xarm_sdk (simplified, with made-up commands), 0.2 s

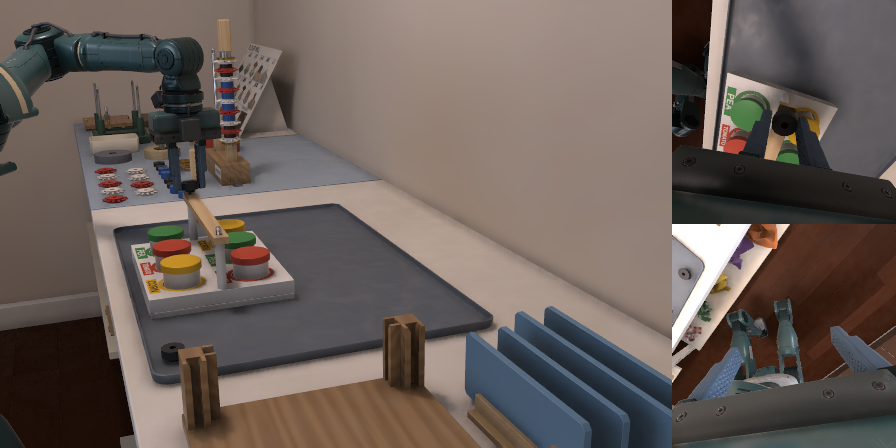R 269 -175 296, -1 0 -100, 0 -100 0, 110. L 259 462 136, 0 0 -100, 77 64 0, 30. Base. Camera 860 -734 448, -26 92 -29, 96 27 -2
right.set_servo_cartesian([268.8, -174.7, 296.0, -179.9, 0.3, -0.1])
right.set_gripper_position(850)
left.set_servo_cartesian([259.3, 461.5, 136.5, 180.0, 0.1, 130.0])
left.set_gripper_position(234)
base.move(0.0, 0.0, 0.0)

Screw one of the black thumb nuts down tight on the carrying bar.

right.set_servo_cartesian([268.8, -174.6, 296.0, -179.9, 0.3, 0.0])
left.set_servo_cartesian([259.4, 461.5, 136.4, 179.9, 0.2, 131.7])
left.set_gripper_position(154)
base.move(0.1, 0.1, 0.0)
